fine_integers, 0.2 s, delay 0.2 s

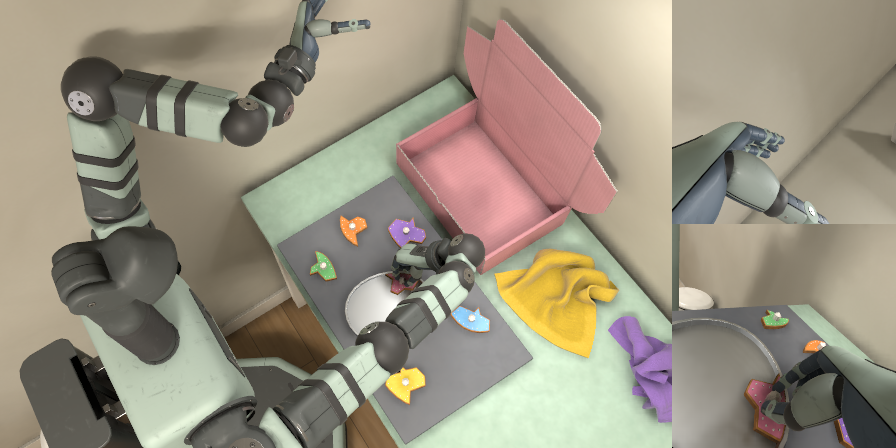R 505 9 43, -32 -10 -94, -35 94 2, 4, tips 13 27 105, 14 50 105, 6 36 59, -8 34 53. L 565 246 646, 97 -19 15, -18 -98 -6, 81, tips 13 10 103, 18 -89 104, 3 -89 105, -11 -90 102. Camera 205 -411 1473, 16 39 -91, 85 -52 -8
50524,858,4289,5071,-27563,635,400,1262,2656,10482,1353,5005,10540,568,3629,5931,-831,3390,5288,56542,24621,64594,19650,-2522,23076,8060,1260,1026,10333,1775,-8897,10428,333,-8946,10526,-1057,-9014,10208

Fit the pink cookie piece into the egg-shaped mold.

50658,907,3982,5059,-27574,652,641,1278,2533,10449,1273,5213,10562,563,3629,5920,-834,3387,5367,56538,24617,64600,19640,-2531,23090,8060,1259,1026,10333,1776,-8897,10428,333,-8946,10526,-1057,-9014,10208
